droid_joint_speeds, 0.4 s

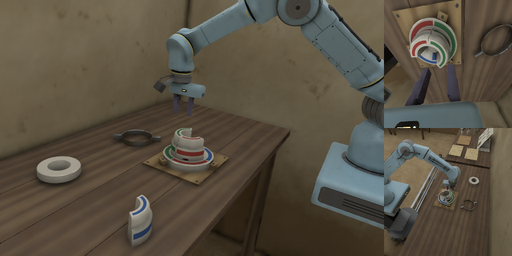R joints -35 48 -25 80 5 67 71, 622 212 929, -1 0 -100, 100 9 -1, 35. Torso joints 515. Base. Camera 143 1014 1238, 43 -82 -37, -86 -50 10

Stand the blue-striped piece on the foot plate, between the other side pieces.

[0.00, 0.00, 0.00, -0.01, -0.01, 0.01, 0.00, 0.52, 0.000, 0.000, 0.000, 0.000]
